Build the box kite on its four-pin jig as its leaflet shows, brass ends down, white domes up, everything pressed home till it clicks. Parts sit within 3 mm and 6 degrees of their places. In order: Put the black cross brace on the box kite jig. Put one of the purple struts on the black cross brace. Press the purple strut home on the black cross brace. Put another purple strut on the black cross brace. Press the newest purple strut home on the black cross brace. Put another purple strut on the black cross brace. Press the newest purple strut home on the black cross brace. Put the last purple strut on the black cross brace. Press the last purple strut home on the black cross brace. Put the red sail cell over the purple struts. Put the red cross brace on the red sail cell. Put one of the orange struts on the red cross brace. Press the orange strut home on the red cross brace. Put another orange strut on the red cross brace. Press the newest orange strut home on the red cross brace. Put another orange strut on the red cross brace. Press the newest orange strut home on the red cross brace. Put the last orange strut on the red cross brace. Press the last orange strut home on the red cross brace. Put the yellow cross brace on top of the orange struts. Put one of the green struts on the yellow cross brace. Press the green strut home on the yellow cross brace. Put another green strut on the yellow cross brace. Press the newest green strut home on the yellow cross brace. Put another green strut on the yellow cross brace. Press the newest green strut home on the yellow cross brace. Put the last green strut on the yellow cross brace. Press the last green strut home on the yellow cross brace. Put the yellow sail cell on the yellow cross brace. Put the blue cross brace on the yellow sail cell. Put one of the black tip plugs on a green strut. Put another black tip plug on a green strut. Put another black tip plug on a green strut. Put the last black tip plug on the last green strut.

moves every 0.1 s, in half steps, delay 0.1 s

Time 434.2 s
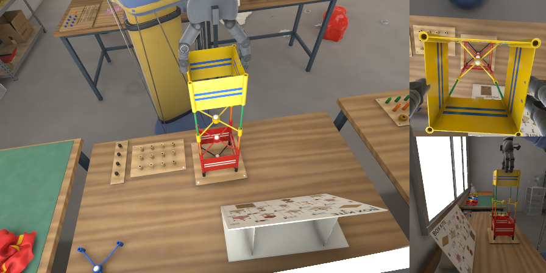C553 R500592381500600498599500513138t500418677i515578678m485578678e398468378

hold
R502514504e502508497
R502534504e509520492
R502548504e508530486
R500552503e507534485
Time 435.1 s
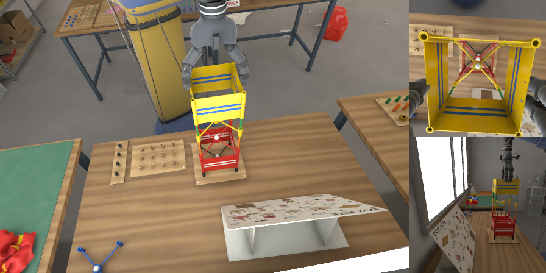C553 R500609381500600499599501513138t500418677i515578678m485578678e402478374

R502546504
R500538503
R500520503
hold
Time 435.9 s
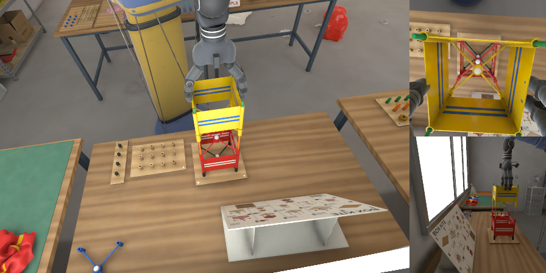C553 R500619381500600498599500513138t500418677i515578678m485578678e404483373

Rt500499500i500501500m500501500
Rt500499500i500502500m500502500
Rt500498500i500503500m500503500
Rt500497500i500504500m500504500
Rt500494500i500507500m500507500
Rt500496500
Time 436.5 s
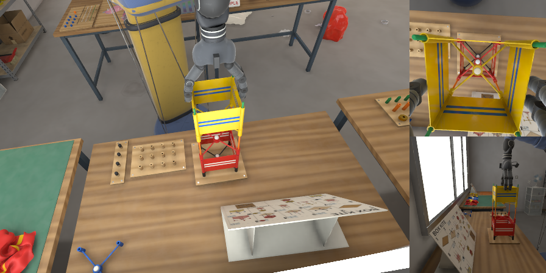C553 R500619381500600498599500513147t500414677i515583678m485583678e404483373

hold
Rt500501500
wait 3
R500496503
R500494503
R500484503
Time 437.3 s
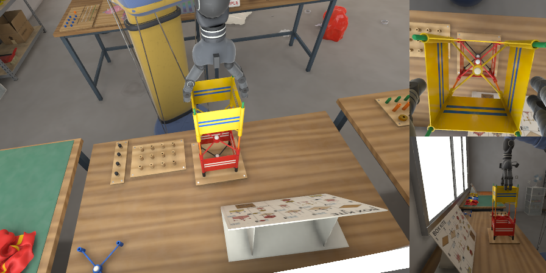C553 R500619381500600498599500513152t500412677i515588678m485588678e403483373

R502470504
R502454504
R501442506e488468511
R500442503e488468511
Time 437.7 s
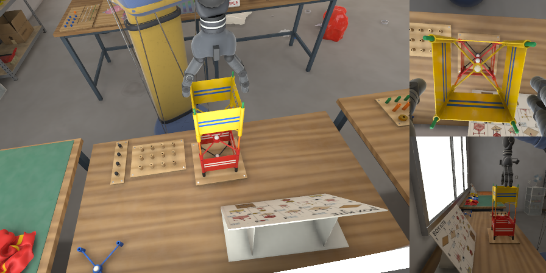C553 R500608381500600498599500513152t500412677i515588678m485588678e401478374

R502454504e489478507
R500474503
R500490503
hold
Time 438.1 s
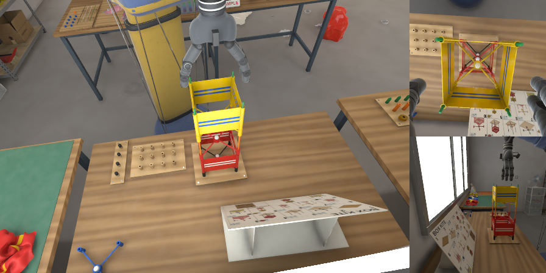C553 R500604381500600498599500513152t500412677i515588678m485588678e400475376

hold
R486498489t500502500i500498500m500498500
R467498471t500510500i500490500m500489500
R446498449t500512500i500488500m500487500e440508495
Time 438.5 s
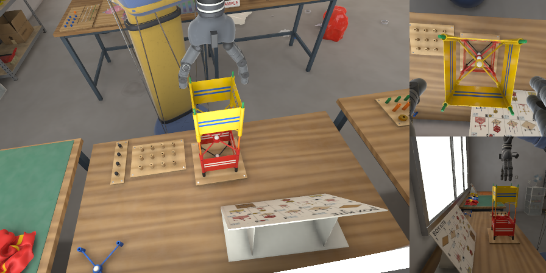C553 R497604378500600498599500513146t500415677i515584678m485584678e396475375

R431496435t500510500i500489500m500488500e430506498
R425496427t500507500i500489500m500488500e429508500
R425498425t500505500i500489500m500488500e429512500
R426500426t500505500i500489500m500488500e433514500
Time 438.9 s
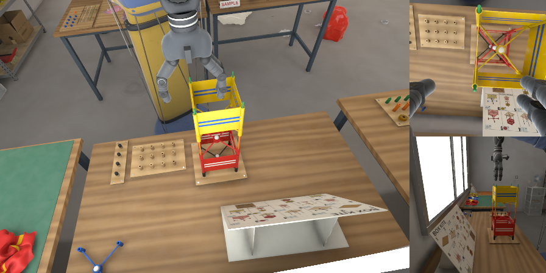C553 R481604362500600499599500514118t500427677i515569678m485567678e381476375

R426504426t500506500i500489500m500488500e438514501
R426516429t500508500i500489500m500488500e442526500
R430528431t500508499i500489499m500488500e441556491
R433544434t500509499i500489500m500488500e449566487
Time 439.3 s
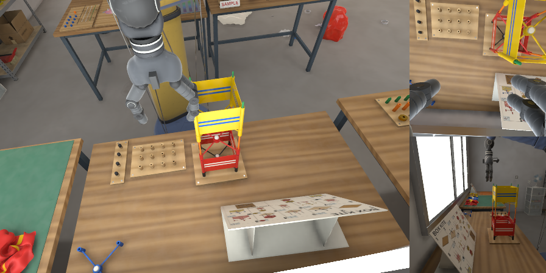C553 R463609344500600499599500513093t500437677i515554678m485551678e367483375

R437558437t500509500i500488500m500488500e462554490
R442566444t500509500i500488500m500488500e471548492
R446570446499498502500t500510500i500488500m500488500e469572488
R444570448t500510500i500488500m500490500
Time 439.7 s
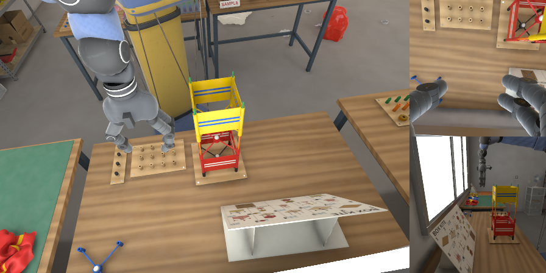C553 R452622332500600499599500514071t500447677i515541678m485538678e359495373

R443572447t500512500i500495500m500495500
R444570445498500499500t500512500i500495500m500496500e477562494
R446570446t500512500i500496500m500498500e477572494
R443570447t500501500i500498500m500498500e487562494
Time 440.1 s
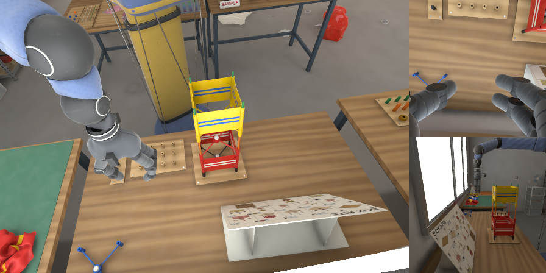C553 R440638320500600500599500514049t500461677i515534678m485532678e354508372

R446570446t500503499i500494499m500495499e497548495
R446570446t500501500i500499500m500499500e499550494
R446570446t500506499i500497499m500497499e492566497
R444570445t500502500i500501500m500502500e498568496
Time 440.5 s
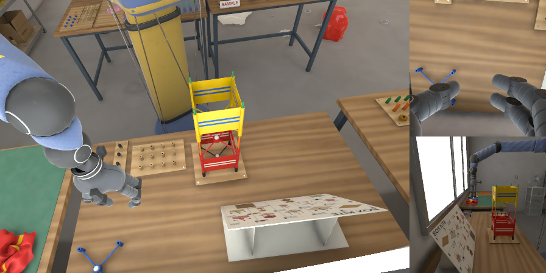C553 R427654307500600500599500514044t500464676i515530678m485529678e353519371

R444570445t500502500i500499500m500501500e508556493
R447568445t500505499i500496499m500497499e519548492
R446570446t500501500i500500501m500500501e526550490
R447570445t500501501i500502501m500502501e530558491
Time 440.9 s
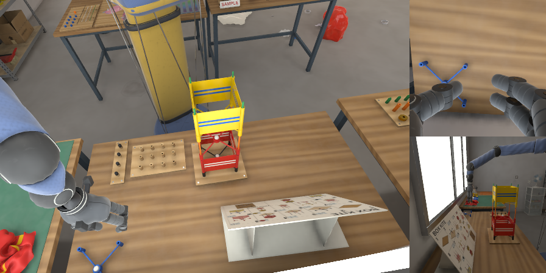C553 R415671295500600500599500514038t500468676i515528677m485528677e355529370

R447568445497498500500t500499501e529574495
R446570446i500502500
R444570445
R447568445
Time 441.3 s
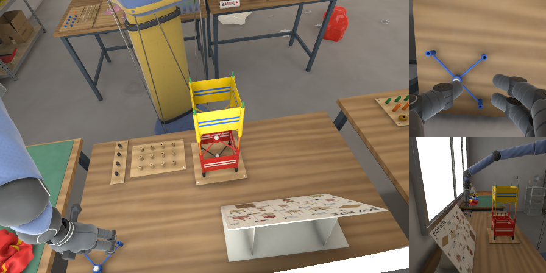C553 R402687282500600501599500515042t500467677i515531678m485531678e362543369

R453564450
R466552465497500500500
R482538481
R495518493
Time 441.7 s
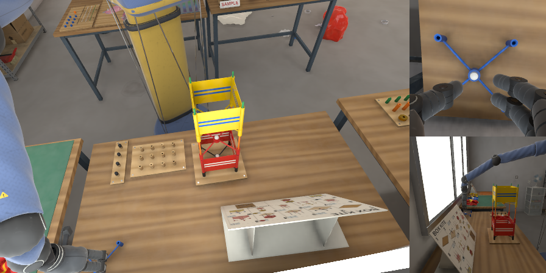C553 R394699274500600501599500515042t500467677i515531678m485531678e373556369

hold
R501496506
hold
R501500506
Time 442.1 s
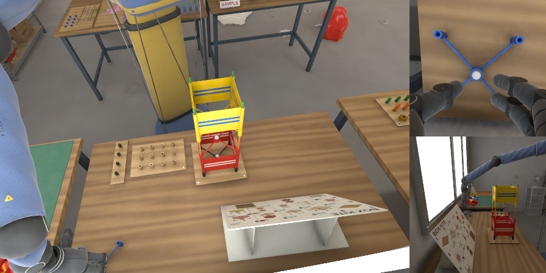C553 R394700274500600500599500515042t500467677i515531678m485531678e373556369

R502518507
R503536512500502500500
R502544514
R501540508
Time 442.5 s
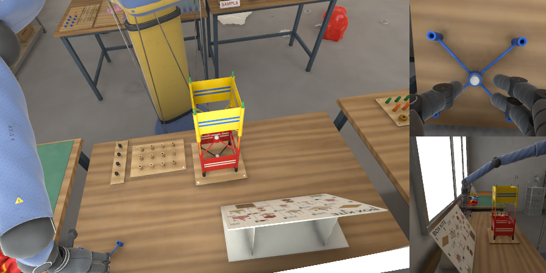C553 R394707275500600500599500514042t500467677i515531678m485531678e376562370

R502536507
R501528506
R499514507
hold
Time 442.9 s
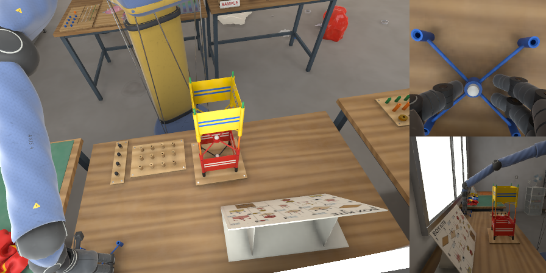C553 R395714275500600500599500514042t500467677i515531678m485531678e381569371

R498496506
hold
Rt500504500i500496500m500495500
R498496506t500505500i500495500
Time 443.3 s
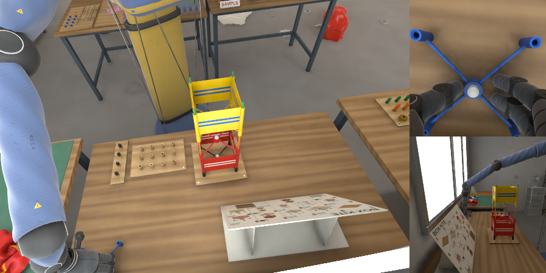C553 R395714275500600500599500514041t500468677i515531678m485531678e380569371

R496496505t500505500i500495500m500495500
Rt500505500i500495500m500494500
Rt500499500i500495500m500499500
Rt500504499i500497499m500497499
R498492506t500509497i500495498m500494498
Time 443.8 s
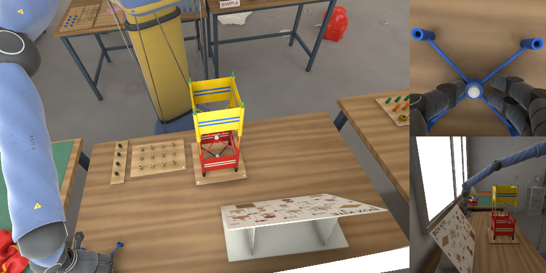C553 R394714275500600500599500514033t500470677i515526679m485526679e380569371

R499474507t500514496i500493497m500491497
R503452510
R517432524i500491497m500490497e466444488
R535418543
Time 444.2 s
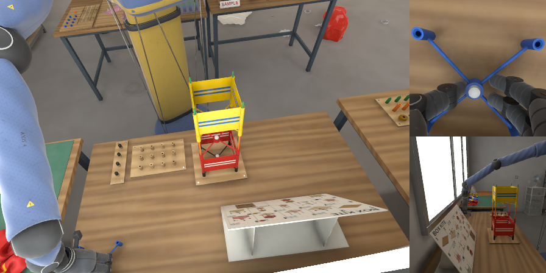C553 R396706276500600499599500514030t500473676i515526678m485526678e372559370

R549412554
R552412557i500491498
R555414556
R555414556
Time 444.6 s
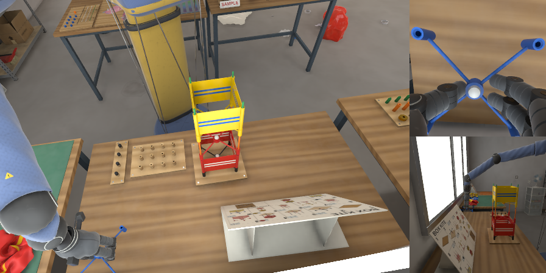C553 R406688287500600498599501514030t500473676i515526678m485526678e358543370

R558414556e484454500
R556414558e491454498
R556414558e494460498
R556414558e497462498
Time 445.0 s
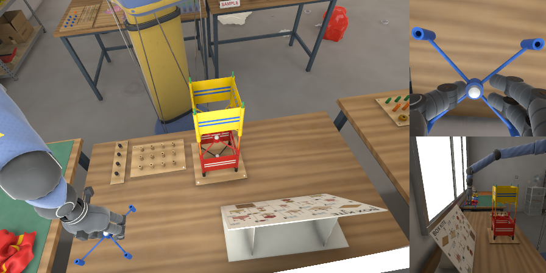C553 R417672298500600498599501514030t500473676i515526678m485526678e351532371

R555414556
R556414555503502500500
R558414556
R558414556
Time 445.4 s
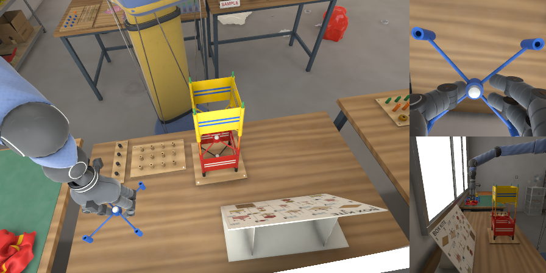C553 R428655309500600498599500513030t500473676i515526678m485526678e349524372

R558412556e515466497
R556414558e521460496
R556414558
R558412556
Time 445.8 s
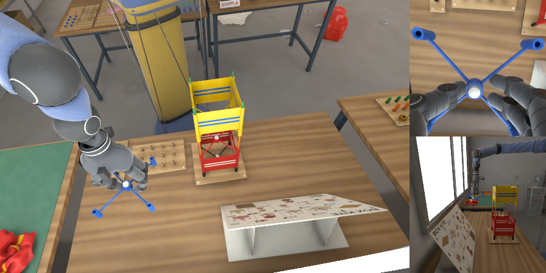C553 R441634322500600498599500513030t500473676i515526678m485526678e350515372

R558412556e529464495
R558414556e537432499
R559414557e547412502
R559416560e549408506
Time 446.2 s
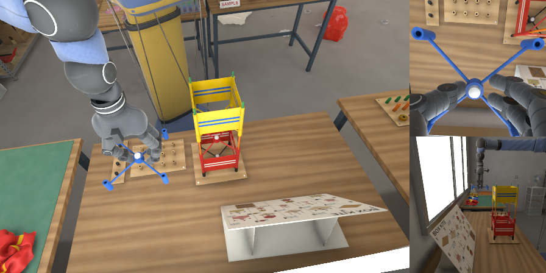C553 R452619332500600499599500513030t500473676i515526678m485526678e356501372

R566426565e551418507
R568436569e552444503
R572454573e554470497
R577472577e559484493
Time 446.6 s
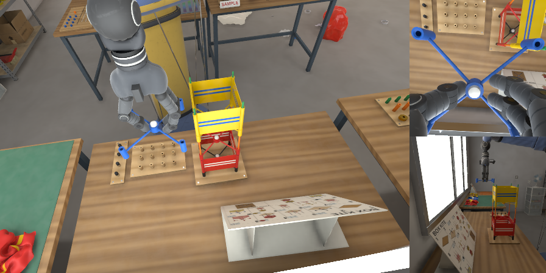C553 R466604346500600499599500513030t500473676i515526678m485526678e366487373

R582484580e567490492
R583490582e575474499
R582492583e579462504
R580490582e577474503
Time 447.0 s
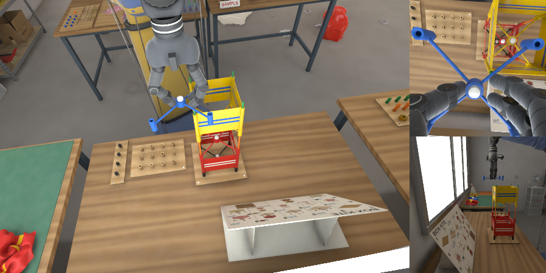C553 R485602364500600499599501513030t500473676i515526678m485526678e383481373

R579490581e574490500
R573494576e570500499
R553508555e552508498
R531520532
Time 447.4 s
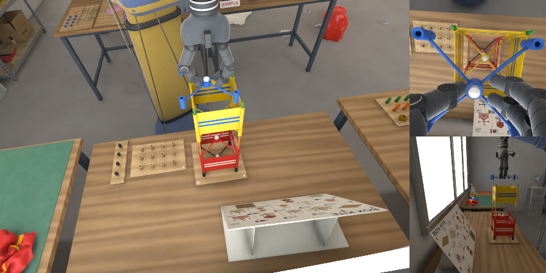C553 R499601379500600499599501513030t500473676i515526678m485526678e398479374

R512516514
hold
hold
R501496506
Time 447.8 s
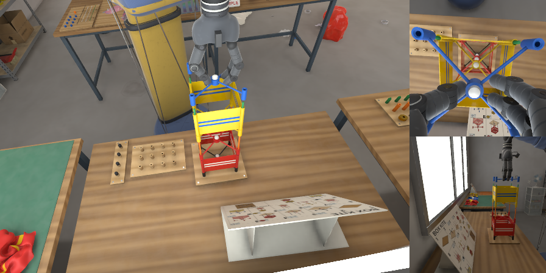C553 R501604381500600500599500513030t500473676i515526678m485526678e400480373

R501500506
R502506504500498500500
R500508503501498498500
R500508503501498498500
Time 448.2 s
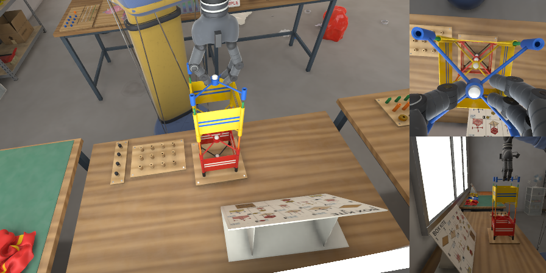C553 R501605381500600500599500514030t500473676i515526678m485526678e399481373

R498508503
R499508504500498500500
R499508504
R502508504
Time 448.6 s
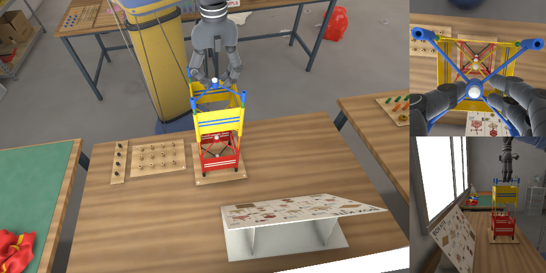C553 R501607381501600501599499516030t500473676i515526678m485526678e399483372

R502508504
R500508503
R500508503
R502506504
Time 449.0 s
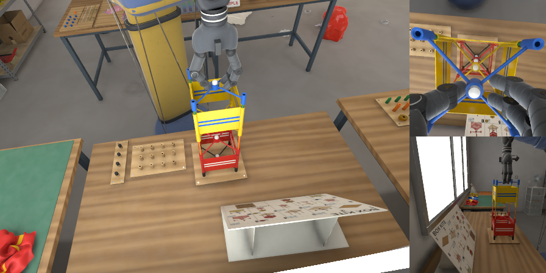C553 R501610381501600501599499516030t500473676i515526678m485526678e400484372

R502506504
R502506504
R501508506
R501508506
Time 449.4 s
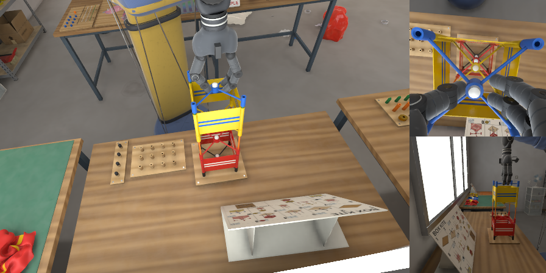C553 R501611381501600501599499516030t500473676i515526678m485525678e400485372

R500496503
hold
hold
hold
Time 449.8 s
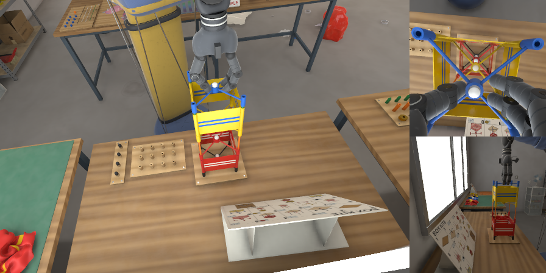C553 R501611381501600501599499516030t500473676i515526678m485525678e400486372

hold
hold
R501502506t500517494i500486496m500487496
R502506504t500521492i500484494m500484495
R502508504i500483494m500483495
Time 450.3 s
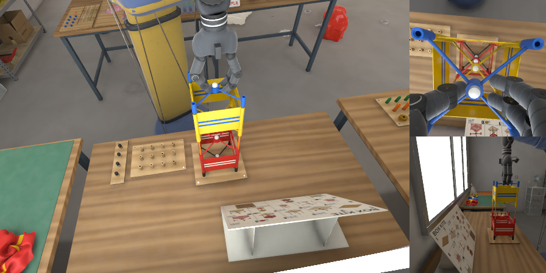C553 R501612381501600500599499516029t500474676i515525678m485525678e400486372

R502512504
R501516506
R499518504
R500518503
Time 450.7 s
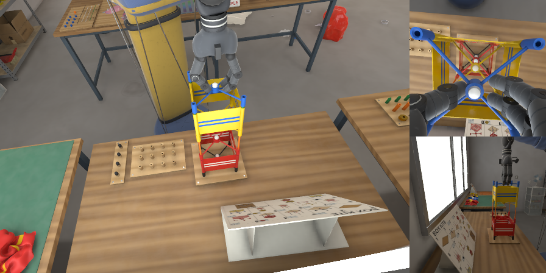C553 R501612381501600500599499516028t500474676i515525677m485525678e400486371

hold
hold
R501516506
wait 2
R501512506t500510497i500492498m500491498
R501506506t500500501i500499500m500499500
R501504506t500499500i500501500m500501500
